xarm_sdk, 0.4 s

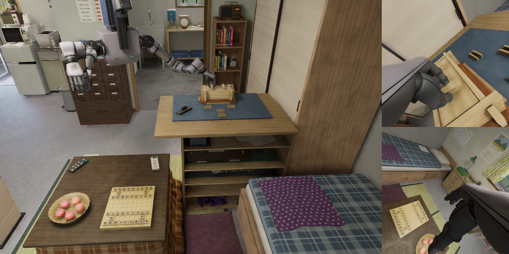R 593 -425 391, 0 0 -100, 100 0 0, 96, tips 15 -12 123, 26 105 124, 5 106 125, -16 106 122, -40 102 103. L 480 577 134, 6 7 -100, -58 -81 -9, 14, tips 16 -33 124, 22 -63 126, 5 -61 126, -12 -43 56, -27 -36 55. Base. Camera 2009 -599 914, -72 46 -52, 54 84 -1
right.set_servo_cartesian([592.6, -424.6, 391.2, 180.0, 0.0, 90.0])
right.set_gripper_position(850)
right.move_thumb(15.0, -12.1, 123.1)
right.move_index(25.9, 105.4, 124.4)
right.move_middle(5.0, 106.3, 125.3)
right.move_ring(-16.1, 106.2, 121.7)
right.move_little(-39.7, 102.0, 103.2)
left.set_servo_cartesian([480.5, 577.5, 133.7, -174.7, -0.2, -35.4])
left.set_gripper_position(121)
left.move_thumb(15.7, -33.4, 123.6)
left.move_index(21.9, -62.8, 125.6)
left.move_middle(5.0, -61.3, 125.5)
left.move_ring(-11.8, -42.7, 56.2)
left.move_little(-26.9, -36.3, 54.6)
base.move(0.0, 0.0, 0.0)

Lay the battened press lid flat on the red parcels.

right.move_thumb(15.0, -12.0, 123.1)
left.set_servo_cartesian([480.3, 577.5, 133.7, -174.7, -0.2, -35.4])
left.set_gripper_position(241)
left.move_thumb(15.5, -25.5, 124.1)
left.move_index(22.0, -69.4, 125.8)
left.move_middle(5.0, -68.8, 125.5)
left.move_ring(-11.7, -41.7, 59.2)
left.move_little(-26.9, -36.8, 56.6)
base.move(0.2, 0.1, 0.0)
